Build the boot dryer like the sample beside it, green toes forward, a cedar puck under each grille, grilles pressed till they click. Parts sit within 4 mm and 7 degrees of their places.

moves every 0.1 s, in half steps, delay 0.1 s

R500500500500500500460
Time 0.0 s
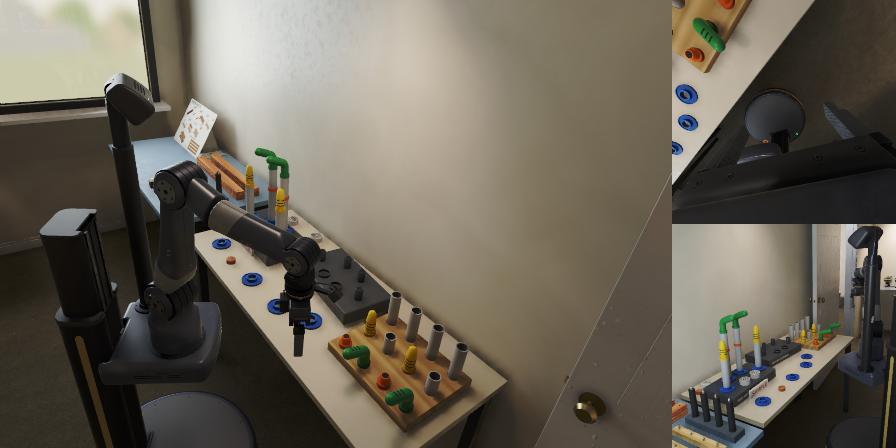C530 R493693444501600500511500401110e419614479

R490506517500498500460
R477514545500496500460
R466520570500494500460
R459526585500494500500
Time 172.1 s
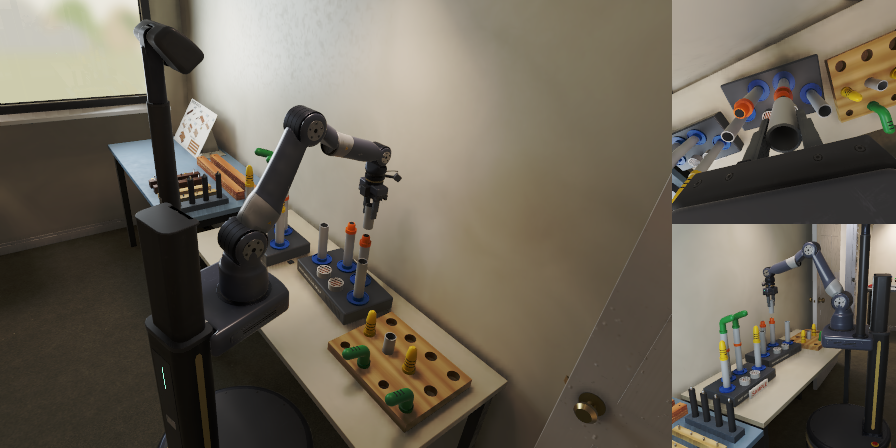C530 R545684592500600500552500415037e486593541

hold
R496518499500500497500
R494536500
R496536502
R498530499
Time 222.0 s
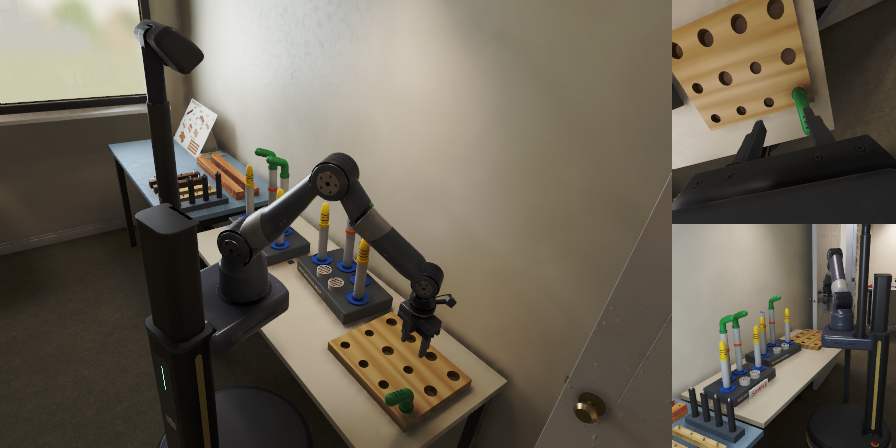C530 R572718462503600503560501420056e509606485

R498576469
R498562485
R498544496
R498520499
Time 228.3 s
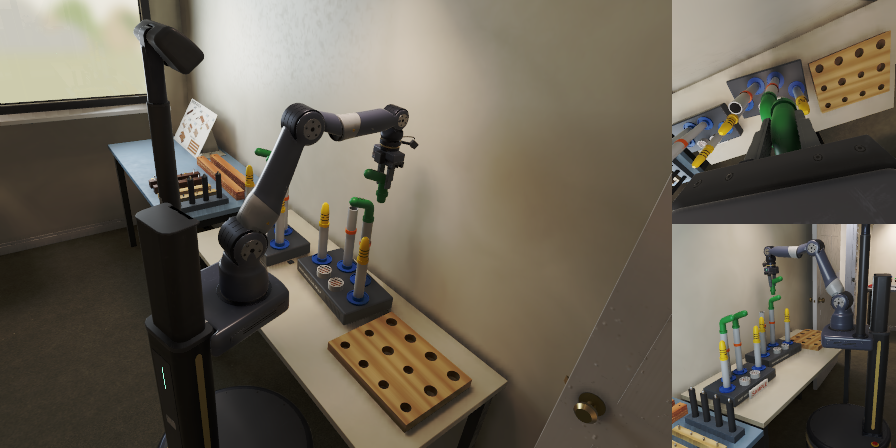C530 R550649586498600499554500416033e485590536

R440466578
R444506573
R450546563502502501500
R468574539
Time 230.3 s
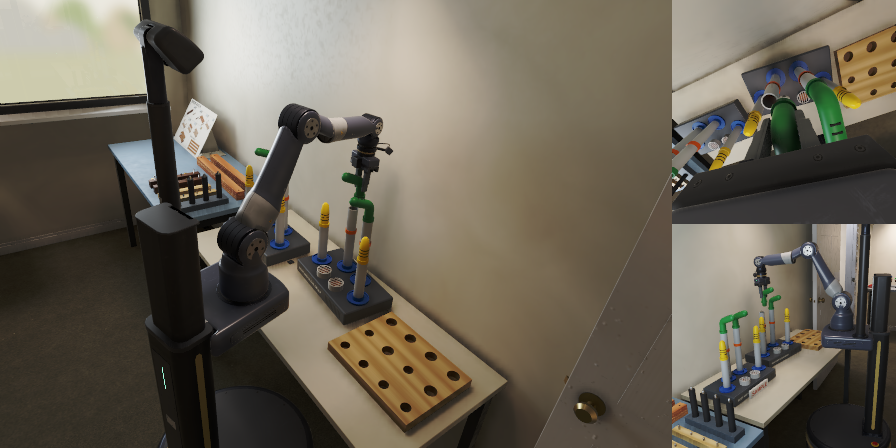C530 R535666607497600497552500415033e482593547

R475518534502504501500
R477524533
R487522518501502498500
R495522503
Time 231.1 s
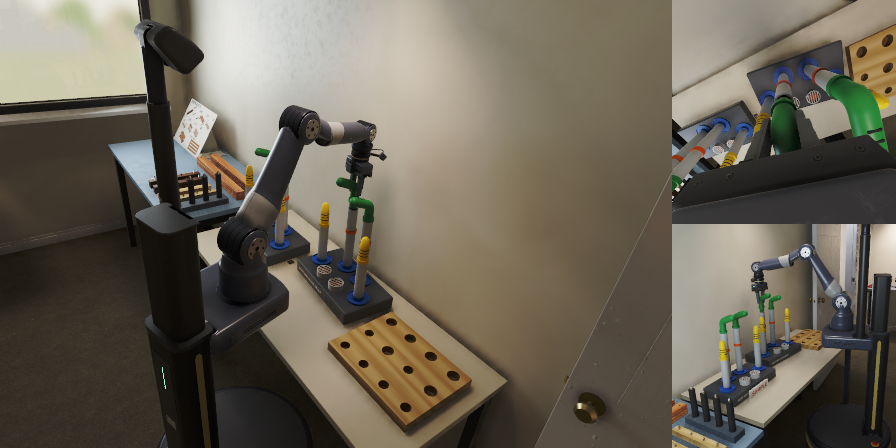C530 R531674614496600498550500414034e482595551

R503522500
R503522500
R500518497
R497512497
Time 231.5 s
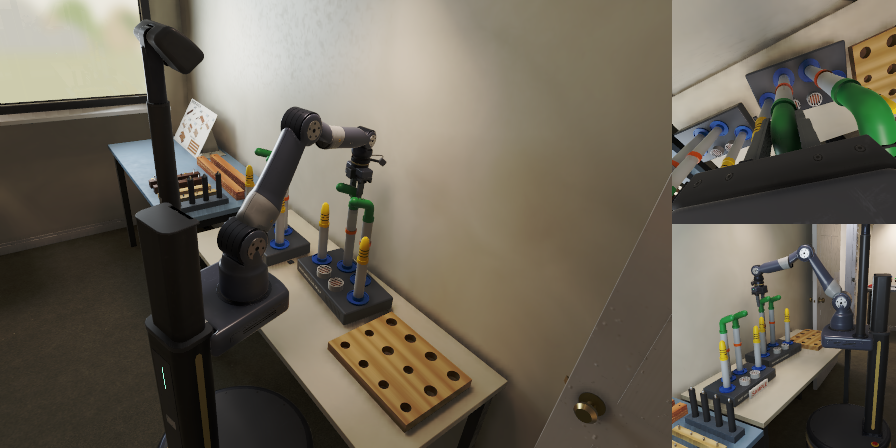C530 R532680614496600498550500414034e483597552

R495508496
R495512496
R498516496
R498520496
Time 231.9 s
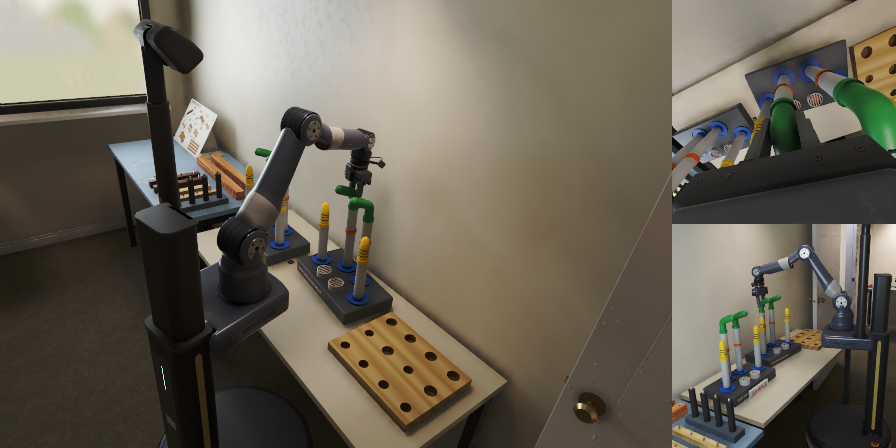C530 R531681614497600499550500414034e483597552

R498518499
R498512499
hold
hold
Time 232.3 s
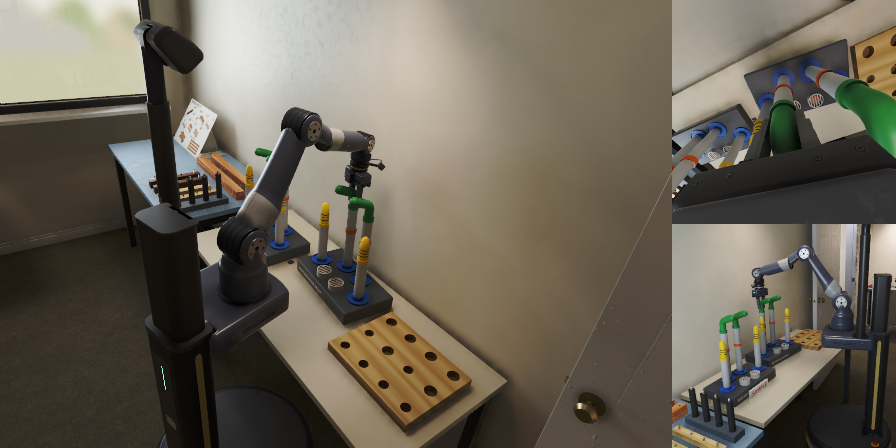C530 R531683614497600498550500414034e483597553

R500502497
hold
hold
R498498499
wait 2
R500498497
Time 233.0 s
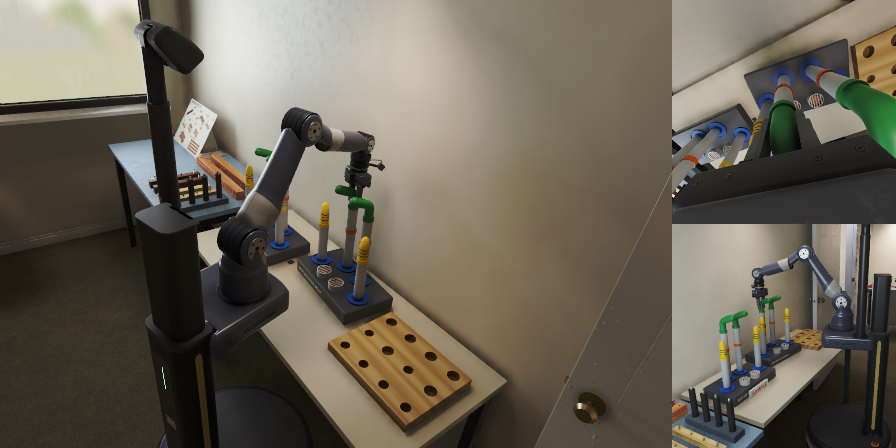C530 R531684614496600498550500414034e483597553

R500498497500500500522
hold
hold
hold
hold
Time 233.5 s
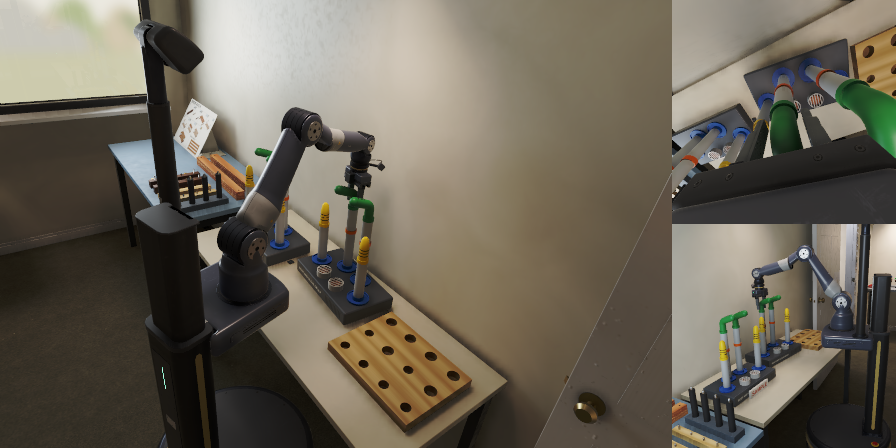C530 R531684614496600498550500414054e483597553

R500480497
R500454497
R498434499
R498428499
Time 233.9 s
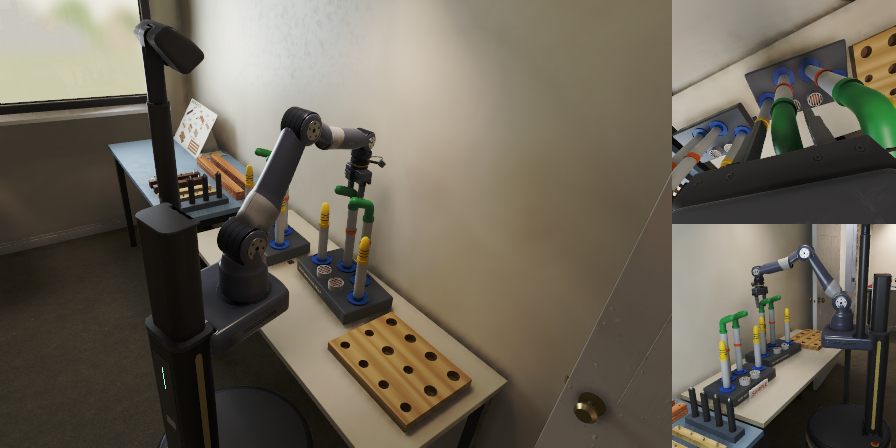C530 R531681614496600498550500414056e482596552

R501426487
R501430472501498498500
R500432452
R499432435501498496500
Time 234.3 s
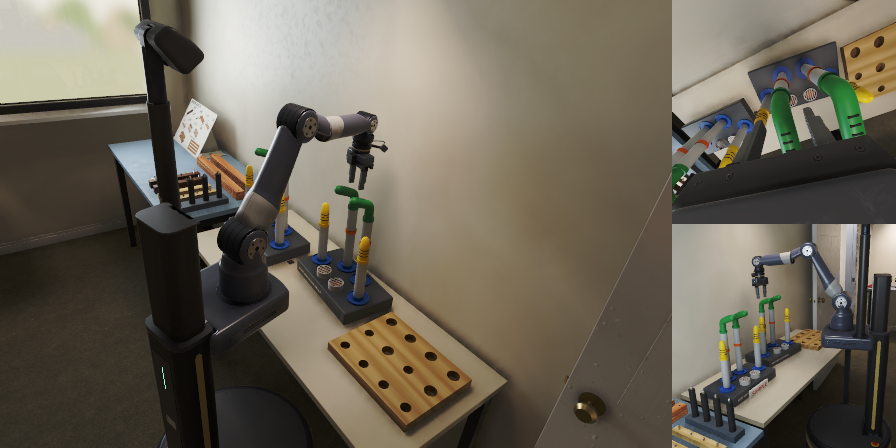C530 R531663611497600499551500414056e480592547

R500440433
R500450436501498498500
R501470448501498498500
R499492459
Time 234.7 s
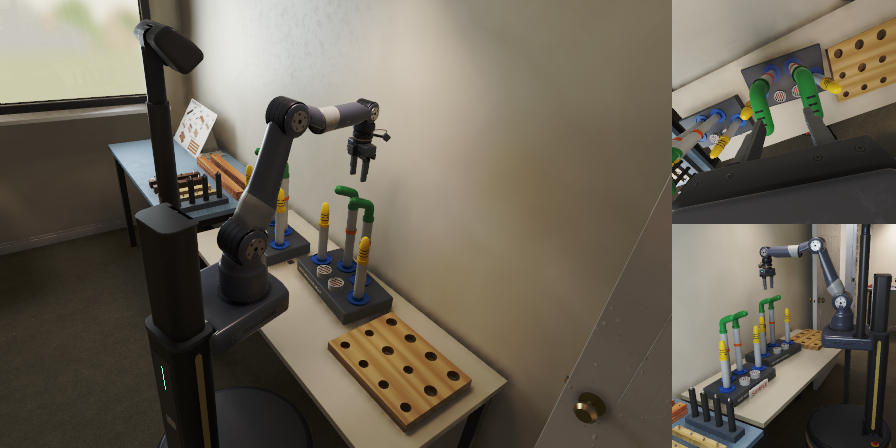C530 R531650597499600500552500415056e474586536

R498502475
hold
hold
hold
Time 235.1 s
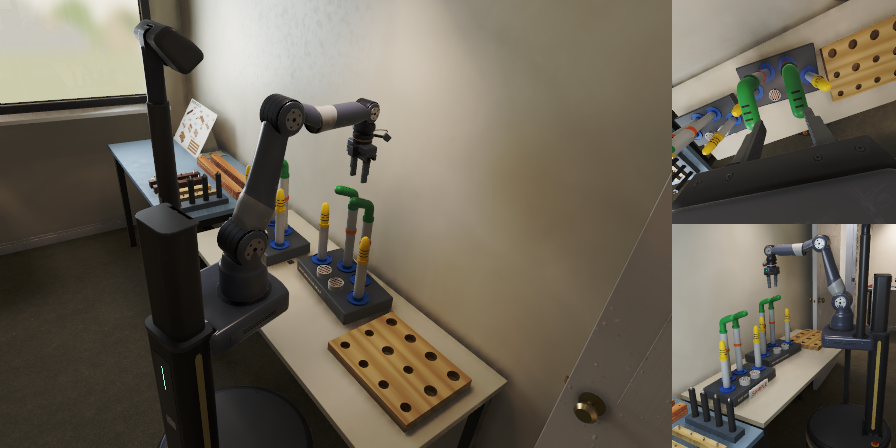C530 R531650592500600500552500415056e471584532

hold
hold
hold
hold
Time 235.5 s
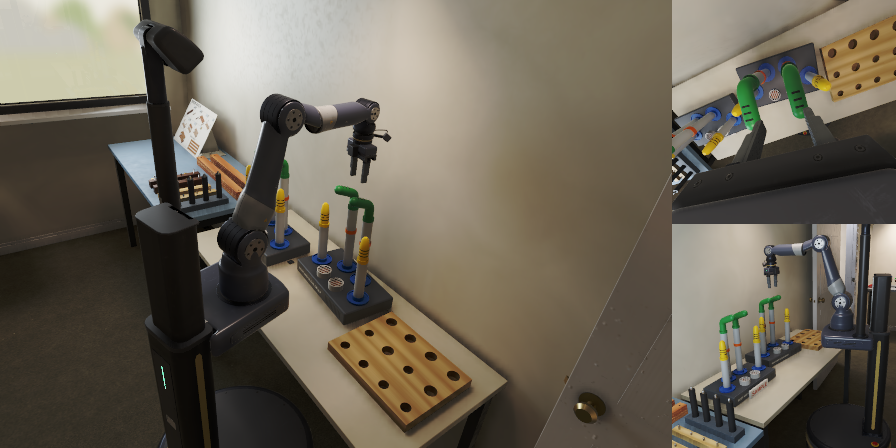C530 R531650592500600500552500415056e471584533

hold
hold
hold
hold
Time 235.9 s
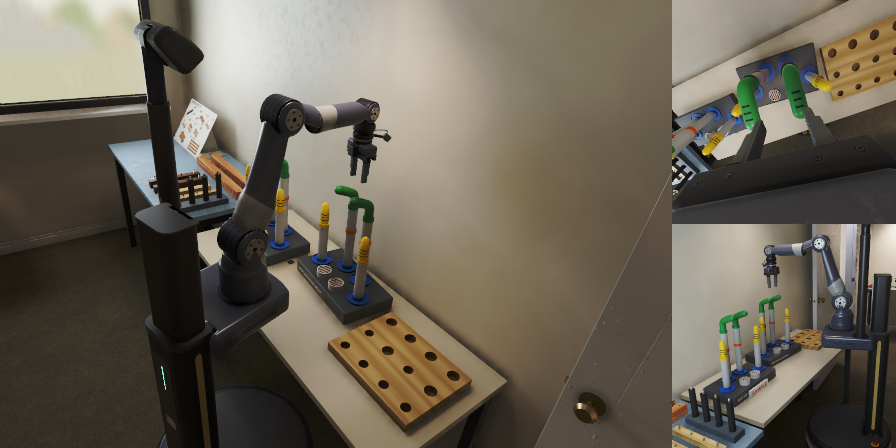C530 R531650592500600500552500415056e471584533

done
